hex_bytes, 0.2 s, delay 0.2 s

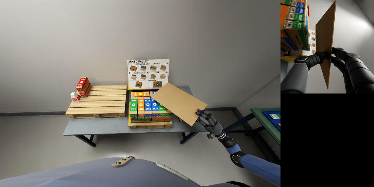R 420 651 356, -67 -30 68, 21 -95 -21, 0, tips 0 -7 173, 15 12 177, -15 12 178. Base. Camera 995, 0 76 65, 100 1 0

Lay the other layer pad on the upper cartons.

79478694B8009B9882FF8800800800800800800800800800800800800
